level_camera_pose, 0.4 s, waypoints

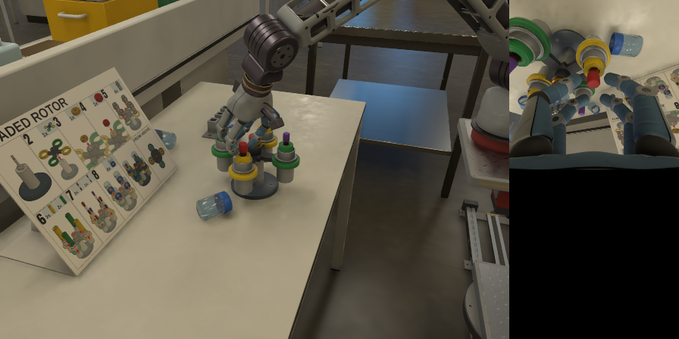R -36 438 837, -26 92 28, -74 0 -67, 32, tips 19 -25 146, 18 23 146, -18 17 147, -18 -16 147. Base. Camera 601, 0 52 85, 100 0 0
R491610459474592528426500433032t500500500i500500500m500500500r500500500 B500500500

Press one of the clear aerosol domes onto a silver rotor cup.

R491609459475593529425500434030t500501500m500506500r500493500 B500499500
